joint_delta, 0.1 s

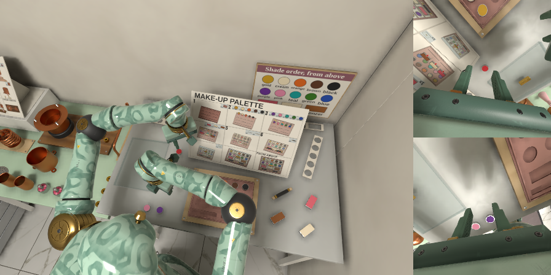R joints 121 -12 -90 89 -106 105 -117, 374 140 74, -1 0 -100, 7 -100 0, 40. L joints 123 33 -89 90 -118 125 -110, 543 161 145, 0 0 -100, -82 57 0, 40. Torso joints 208. Base. Camera 234 -195 935, 41 32 -86, 54 -84 -5

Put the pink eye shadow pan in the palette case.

R509499510526497503528500 L509513511538501507523500 B478482555
